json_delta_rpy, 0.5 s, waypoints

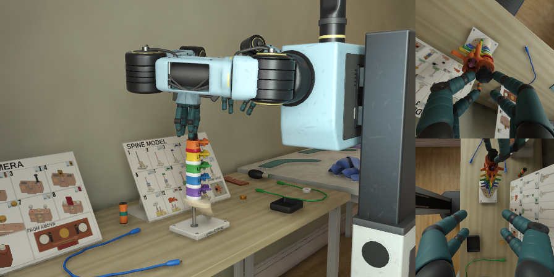R 424 -105 371, 0 39 -92, 100 0 0, 57, tips 19 -37 131, 19 37 131, -19 37 131, -19 -37 131. L 463 89 310, 7 5 -100, -51 86 0, 26, tips 19 20 131, 19 -22 131, -19 -17 131, -19 17 131. Base. Camera -386 934 466, 66 -73 -15, -74 -67 -1

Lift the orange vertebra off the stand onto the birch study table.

{"right": {"position": {"x": 0.1, "y": -0.2, "z": 0.0}, "grip": 0.52, "thumb": {"thumb_x": 0.0, "thumb_y": 0.0, "thumb_z": -0.7}, "index": {"index_x": 0.0, "index_y": 0.4, "index_z": 0.0}, "middle": {"middle_x": 0.0, "middle_y": 0.4, "middle_z": 0.0}, "ring": {"ring_x": 0.0, "ring_y": 0.3, "ring_z": -0.5}}, "left": {"position": {"x": -14.1, "y": 8.3, "z": -0.2}, "rotation": {"roll": 0.0, "pitch": 0.1, "yaw": 52.2}, "grip": 0.05, "thumb": {"thumb_x": -0.1, "thumb_y": -28.4, "thumb_z": -13.8}, "index": {"index_x": 0.0, "index_y": 41.1, "index_z": -23.1}, "middle": {"middle_x": 0.0, "middle_y": 33.9, "middle_z": -19.6}, "ring": {"ring_x": 0.0, "ring_y": -33.9, "ring_z": -19.5}}, "base": {"forward": -0.2, "left": -0.1, "turn_left": 0.0}}
